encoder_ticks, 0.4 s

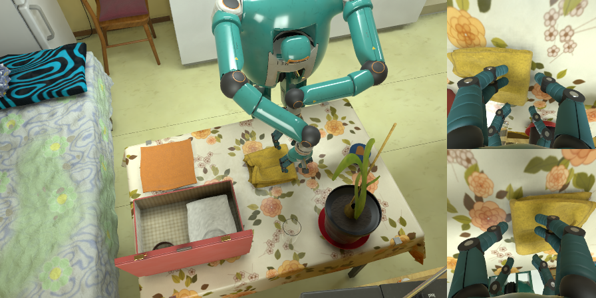R joints 89 29 -93 67 -83 77 -36, 501 -85 65, -12 -9 -99, 1 -100 9, 44, tips 0 -31 145, 12 30 147, -12 30 146. L joints 77 18 -75 92 62 -82 -1, 395 -84 67, 13 -9 -99, 1 100 -9, 43, tips 0 31 145, 12 -30 146, -12 -30 147. Torso joints 486. Base. Camera 1165 -416 1290, -55 6 -84, 18 98 -5
3062,2380,992,2808,1105,2921,1637,44,0,-31,145,12,30,147,-12,30,146,2921,2247,1191,3095,2759,1113,2037,43,0,31,145,12,-30,146,-12,-30,147,486,0,0,2048

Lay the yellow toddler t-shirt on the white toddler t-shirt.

3038,2359,984,2773,1094,2902,1621,44,0,-31,145,12,30,147,-12,30,146,2898,2232,1172,3058,2735,1143,2020,43,0,31,145,12,-30,146,-12,-30,147,486,0,0,2048
